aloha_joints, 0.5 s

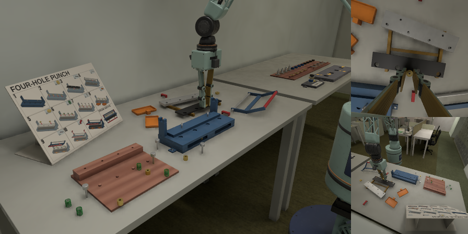R joints 73 37 114 0 29 18, 235 -661 48, 0 1 -100, -100 1 0, 24. Torso joints 37. Base. Camera 1210 102 486, -66 -65 -39, -70 71 0
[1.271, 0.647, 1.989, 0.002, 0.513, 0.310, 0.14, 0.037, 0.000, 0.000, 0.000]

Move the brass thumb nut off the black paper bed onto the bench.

[1.269, 0.633, 1.985, 0.002, 0.530, 0.303, 0.11, 0.037, 0.000, 0.000, 0.000]
